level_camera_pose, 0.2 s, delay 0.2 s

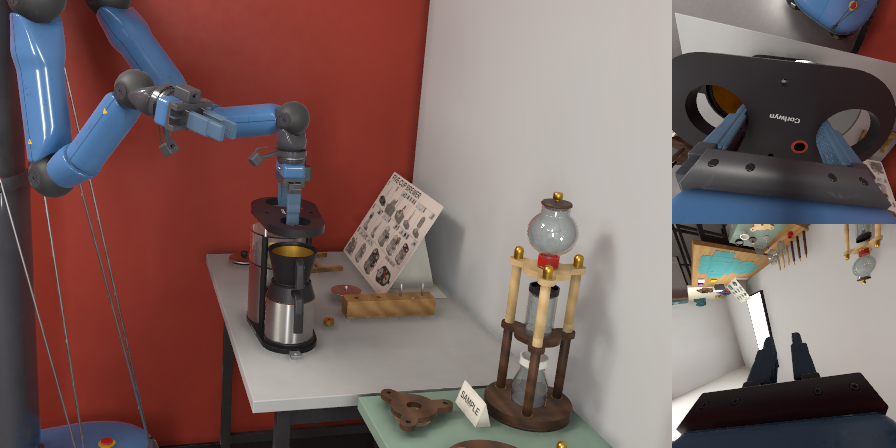R -181 235 1364, 82 21 -53, 54 0 84, 23. L -79 489 1767, 0 100 0, -26 0 97, 89. Base. Camera 781, 2 28 96, 100 -7 0
R455559591582521447554500584023 L480622692500600500474500597089 B500500500

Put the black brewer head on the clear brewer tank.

L480628692501600499474501597080
